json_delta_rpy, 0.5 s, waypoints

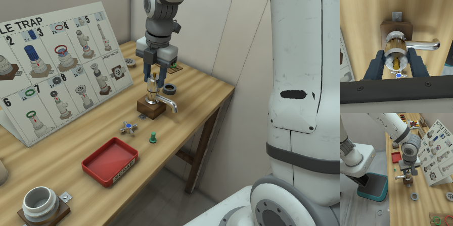R 556 -53 942, 0 0 -100, -88 -48 0, 40. Camera 51 268 1332, 59 -47 -65, -53 -84 12

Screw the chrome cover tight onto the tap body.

{"arm": {"position": {"x": 0.1, "y": 0.0, "z": -2.2}, "rotation": {"roll": 0.1, "pitch": 0.0, "yaw": -63.0}, "grip": 0.27}}
